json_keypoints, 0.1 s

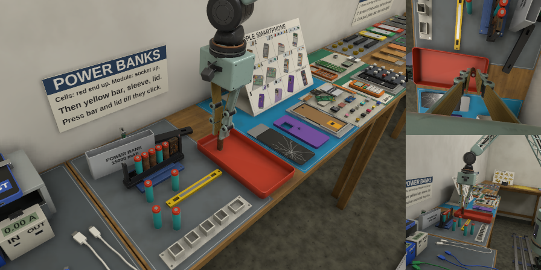R 721 253 81, 0 0 -100, 100 -1 0, 16. Camera 249 767 597, 58 -54 -61, -67 -74 3
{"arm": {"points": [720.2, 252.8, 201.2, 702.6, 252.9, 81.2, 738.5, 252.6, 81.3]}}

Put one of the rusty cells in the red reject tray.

{"arm": {"points": [720.3, 252.7, 200.2, 693.0, 253.0, 80.1, 748.2, 252.4, 80.3]}}
